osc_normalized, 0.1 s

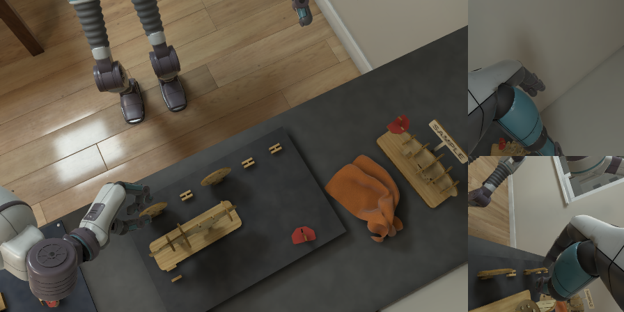R 739 -22 993, 8 56 -82, -90 39 19, 10, tips 21 37 153, 23 79 155, 9 55 93. L 567 403 1357, 90 37 -23, 38 -93 0, 119, tips 21 13 152, 30 -130 154, 6 -130 154. Camera 965 112 1984, -28 8 -96, 29 96 0

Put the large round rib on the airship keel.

[-0.016, -0.025, -0.006, -0.004, -0.008, 0.111, 0.84, 0.000, 0.000, 0.000, 0.000, 0.000, 0.000, 0.000, 0.000, 0.000, 0.000, 0.000, 0.000, 0.000, 0.000, 0.000, -1.00, 0.000, 0.000, 0.000, 0.000, 0.000, 0.000, 0.000, 0.000, 0.000]
